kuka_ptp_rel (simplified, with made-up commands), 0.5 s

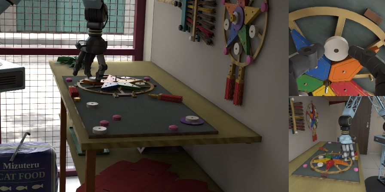R joints 20 32 33 118 -29 38 -57, 620 68 69, -1 0 -100, 2 100 0, 38, tips 0 -33 176, 30 99 175, 0 29 177, -30 95 177. Torso joints 467. Base. Camera -670 -1577 517, 68 69 -25, 72 -69 5

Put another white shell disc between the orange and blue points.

PTP_REL {A1 -1.74, A2 0.89, A3 -1.68, A4 0.44, A5 -1.76, A6 -1.58, A7 1.88}
GRIP(23.5)
